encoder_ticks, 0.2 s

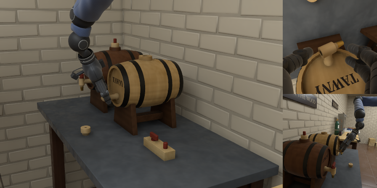R joints 97 -4 -116 116 -48 -34 101, 552 306 165, 34 40 -85, -24 91 34, 73, tips 0 -48 177, 15 47 178, -15 47 178. Torso joints 743. Camera 512 -1017 521, 14 96 -26, 99 -14 1
3152,2005,723,3366,1499,1660,3201,73,0,-48,177,15,47,178,-15,47,178,743

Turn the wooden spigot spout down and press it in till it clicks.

3102,2106,716,3391,1667,1645,3044,74,0,-49,177,15,47,178,-15,47,178,744
